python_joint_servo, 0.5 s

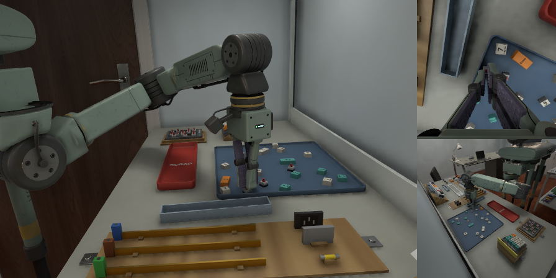R joints -52 104 73 109 71 101 101, 669 -40 34, 1 0 -100, -31 95 0, 3. Torso joints 504. Base. Camera 561 -579 288, 5 96 -29, 100 -7 -6
arm.servo_j([-0.901, 1.817, 1.275, 1.895, 1.242, 1.760, 1.766])
arm.gripper.move(0.003)
torso.move(0.504)
base.move(0.000, 0.000, 0.000)

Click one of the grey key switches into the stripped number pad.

arm.servo_j([-0.926, 1.856, 1.228, 1.870, 1.192, 1.796, 1.725])
arm.gripper.move(0.000)
